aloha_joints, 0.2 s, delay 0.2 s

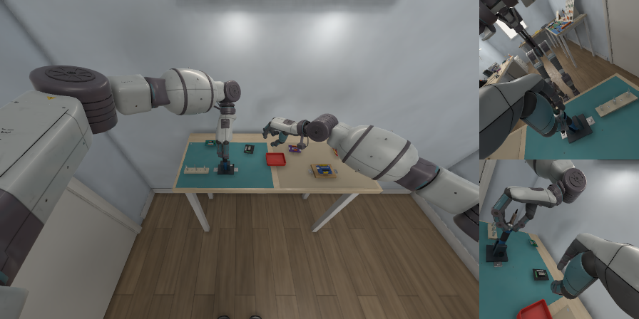R joints 72 53 -60 102 70 -32 -4, 775 -146 927, 27 27 -93, 65 66 38, 16, tips 21 32 153, 23 83 154, 9 54 93. L joints 111 20 -108 70 123 -98 -132, 704 70 916, -1 1 -100, 100 2 -1, 15, tips 21 -40 153, 34 -75 154, 9 -75 155. Torso joints 482. Base. Head 0 49. Camera 194 0 1443, 66 0 -75, 0 -100 0
[1.943, 0.353, -1.878, 1.224, 2.150, -1.712, -2.298, 0.13, 0.021, -0.040, 0.153, 0.034, -0.075, 0.154, 0.009, -0.075, 0.155, 1.263, 0.922, -1.055, 1.786, 1.220, -0.552, -0.072, 0.13, 0.021, 0.032, 0.153, 0.023, 0.083, 0.154, 0.009, 0.054, 0.093, 0.482, 0.000, 0.000, 0.000, -0.001, 0.850]

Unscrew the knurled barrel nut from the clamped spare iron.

[1.939, 0.550, -1.851, 1.386, 2.284, -1.264, -1.638, 0.00, 0.022, -0.052, 0.149, 0.033, -0.071, 0.153, 0.009, -0.069, 0.152, 1.263, 0.923, -1.054, 1.787, 1.221, -0.552, -0.072, 0.14, 0.021, 0.032, 0.153, 0.022, 0.083, 0.154, 0.009, 0.054, 0.093, 0.482, 0.000, 0.000, 0.000, -0.002, 0.850]
